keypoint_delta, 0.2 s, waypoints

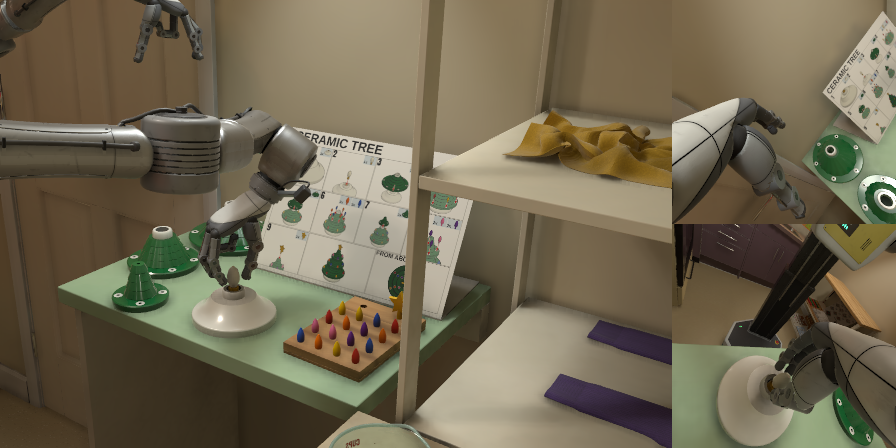R -165 567 1214, 0 100 1, -94 0 -33, 27, tips 15 29 135, 26 72 136, 7 72 135, -11 43 71. L -330 246 1556, 0 100 0, -82 0 -57, 104, tips 9 10 133, 26 -112 135, 6 -113 135, -11 -44 72. Base. Camera 655, 1 36 93, 100 -2 0

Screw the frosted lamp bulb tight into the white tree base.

R499500501497500498507500496t500502500i500498500m500499500r500500500 L500500500500500500500499500t500500500i500500500r500500500 B500500500
